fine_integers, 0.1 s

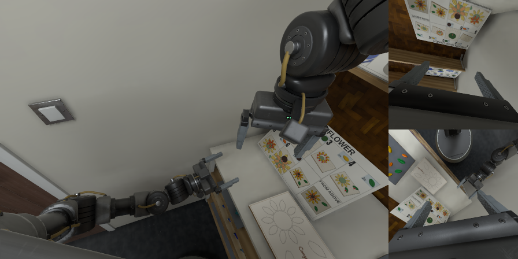R 377 -101 484, -1 0 -100, 0 100 0, 110. L 490 -47 190, 55 -82 14, 83 56 0, 110. Base. Head 11 48. Camera 133 13 780, 66 12 -74, 18 -98 0
37719,-10123,48358,8,-31362,-20,11000,49037,-4729,18977,6966,13089,-8023,11000,0,0,0,1834,8316

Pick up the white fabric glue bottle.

37312,-10025,48498,12,-31405,-7,11000,48718,-4615,19164,6967,13057,-8007,11000,132,0,-95,1836,8318
